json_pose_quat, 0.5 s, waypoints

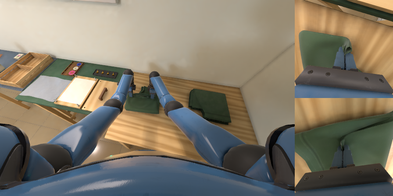R 607 -45 852, -16 2 -99, -98 13 16, 6. L 626 148 852, -16 2 -99, 98 -13 -17, 7. Base. Head 0 57. Camera 100 0 1624, 54 0 -84, 0 -100 0
{"right": {"position": [0.607, -0.045, 0.852], "rotation": [0.052, 0.658, -0.749, -0.062], "gripper": 0.006}, "left": {"position": [0.626, 0.148, 0.852], "rotation": [0.064, -0.748, -0.658, 0.054], "gripper": 0.007}, "base": [0.000, 0.000, 0.000], "head": [0.002, 1.001]}

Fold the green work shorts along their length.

{"right": {"position": [0.621, -0.046, 0.850], "rotation": [-0.009, 0.660, -0.751, 0.005], "gripper": 0.057}, "left": {"position": [0.640, 0.146, 0.849], "rotation": [-0.006, -0.750, -0.661, -0.005], "gripper": 0.070}}
